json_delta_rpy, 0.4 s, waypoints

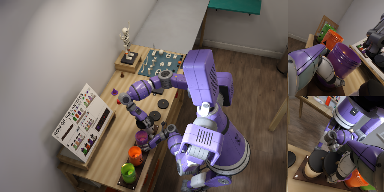R 442 -48 177, -2 1 -100, -98 20 2, 82, tips 15 2 125, 21 100 126, 4 98 125, -13 95 121. L 430 29 62, 93 1 -37, 1 -100 0, 76, tips 15 -3 125, 21 -97 127, 4 -91 125, -12 -92 121. Base. Camera 39 787 1552, 26 -58 -77, -94 -35 -6

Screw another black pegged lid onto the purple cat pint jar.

{"right": {"position": {"x": -15.3, "y": 72.8, "z": -9.0}, "rotation": {"roll": 0.2, "pitch": -0.1, "yaw": 26.7}, "grip": 0.70, "thumb": {"thumb_x": 1.4, "thumb_y": 33.1, "thumb_z": -2.5}, "index": {"index_x": -0.9, "index_y": -18.8, "index_z": 2.9}, "middle": {"middle_x": 0.2, "middle_y": -15.8, "middle_z": -1.1}, "ring": {"ring_x": 0.0, "ring_y": -0.2, "ring_z": 0.0}}, "left": {"position": {"x": 0.2, "y": -0.3, "z": 0.1}, "rotation": {"roll": 0.0, "pitch": 0.1, "yaw": 0.0}, "grip": 0.63, "thumb": {"thumb_x": 1.8, "thumb_y": -36.5, "thumb_z": -4.9}, "index": {"index_x": 0.0, "index_y": 14.0, "index_z": 2.1}, "middle": {"middle_x": 0.0, "middle_y": 12.9, "middle_z": -1.1}, "ring": {"ring_x": 0.5, "ring_y": 5.9, "ring_z": 0.1}}, "base": {"forward": 0.0, "left": 0.2, "turn_left": 0.0}}
